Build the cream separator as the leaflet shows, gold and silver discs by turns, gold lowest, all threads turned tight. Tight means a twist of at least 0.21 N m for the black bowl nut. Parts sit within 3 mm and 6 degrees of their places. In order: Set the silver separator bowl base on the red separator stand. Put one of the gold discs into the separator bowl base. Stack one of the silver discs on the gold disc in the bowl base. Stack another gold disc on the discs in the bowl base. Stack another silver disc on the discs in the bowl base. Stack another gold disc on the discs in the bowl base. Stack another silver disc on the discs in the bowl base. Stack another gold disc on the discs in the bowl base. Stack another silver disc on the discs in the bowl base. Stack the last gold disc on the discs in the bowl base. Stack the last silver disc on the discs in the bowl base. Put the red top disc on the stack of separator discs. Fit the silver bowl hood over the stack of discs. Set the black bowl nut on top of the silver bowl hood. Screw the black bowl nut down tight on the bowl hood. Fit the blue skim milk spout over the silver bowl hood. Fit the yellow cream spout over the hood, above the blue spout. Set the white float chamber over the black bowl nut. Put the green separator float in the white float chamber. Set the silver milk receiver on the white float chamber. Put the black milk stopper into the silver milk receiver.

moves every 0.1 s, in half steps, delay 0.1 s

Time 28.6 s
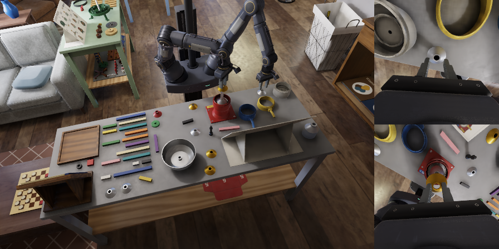C552 R531733493500600500438500422026e459667524 L605783537500600500407500463036e579661576

hold
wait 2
R496500501 L494496499
hold
R496498501
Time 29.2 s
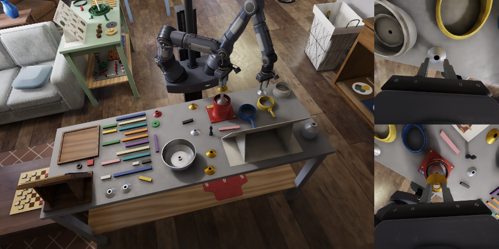C552 R531733493500600500438500422026e459667524 L605782537500600500407500463036e579661577

hold
hold
R498516501500498500500 L498512501
R498532501 L500524500
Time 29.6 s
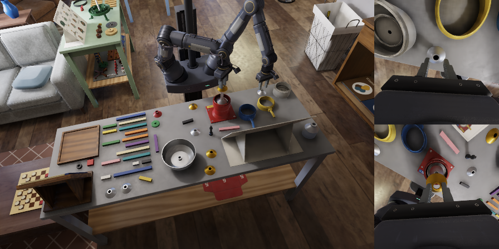C552 R531733493500600500438500422026e459667524 L605783537500600500407500463036e579661577

R498538501 L500530503
R497532502 L500526503
R497530502 L498516504
R497532502 L498504501
